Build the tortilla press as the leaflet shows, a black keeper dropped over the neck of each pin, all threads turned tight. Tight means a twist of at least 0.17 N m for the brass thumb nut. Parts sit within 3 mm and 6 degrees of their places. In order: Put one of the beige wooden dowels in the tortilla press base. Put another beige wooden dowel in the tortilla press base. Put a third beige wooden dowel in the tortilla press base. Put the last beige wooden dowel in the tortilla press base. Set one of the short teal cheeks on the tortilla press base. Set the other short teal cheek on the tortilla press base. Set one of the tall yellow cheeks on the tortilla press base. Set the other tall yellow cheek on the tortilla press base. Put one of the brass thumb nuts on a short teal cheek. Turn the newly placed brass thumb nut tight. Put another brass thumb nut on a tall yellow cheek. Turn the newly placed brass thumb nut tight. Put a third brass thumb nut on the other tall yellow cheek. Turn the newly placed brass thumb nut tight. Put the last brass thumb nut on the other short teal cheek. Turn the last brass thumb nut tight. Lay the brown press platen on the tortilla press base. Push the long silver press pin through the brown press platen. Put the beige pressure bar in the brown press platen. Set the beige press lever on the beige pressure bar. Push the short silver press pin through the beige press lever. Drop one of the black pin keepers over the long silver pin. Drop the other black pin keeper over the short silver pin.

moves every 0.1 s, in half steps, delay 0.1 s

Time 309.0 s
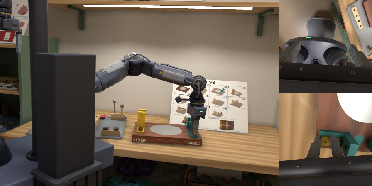C511 R569597535498600499488501599022e496522555 L369513508500600500563500578110e364465430

hold
hold
R498494498
R498470498
R498442500500500500540
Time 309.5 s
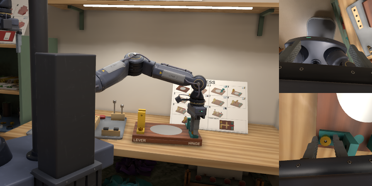C511 R569597535498600499489501599033e496522555 L369513508500600500563500578110e364465430

R489424504500494500500
R476422511500486500500
R458438523502474500500
R443460529500466500500e445456518
R436472534500460502500e439458519
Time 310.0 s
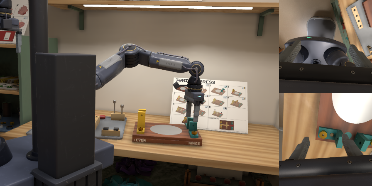C511 R564580538499600499479501598073e489510555 L369513508500600500563500578110e364465430

R436478534500460502500e437458513
R434484535500460500500
R432492535500462500500
R432496535500462500500
R433498533500462502500
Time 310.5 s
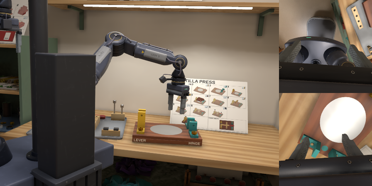C511 R547575548499600499445501584073e472498558 L369513508500600500563500578110e364466430

R434498535500462502500
R434498535500462500500
R432500535500460500500
R431498533500462502500
R434498535500462502500
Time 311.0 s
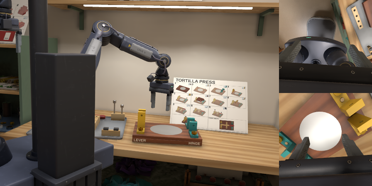C511 R529575558500600499419501558073e457487554 L369513508500600500563500578110e364466430

R432498535500460500500
R432498535500462500500
R434498535500462500500e466478475
R432498535500460502500
R434498535500462502500
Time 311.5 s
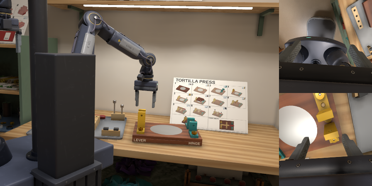C511 R511575568500600499403501526073e446479546 L369513508500600500563500578110e364466430

R432498535500462502500
R432500535500460500500
R431498533500460500500
R433498533500462500500
R434498535502462502500
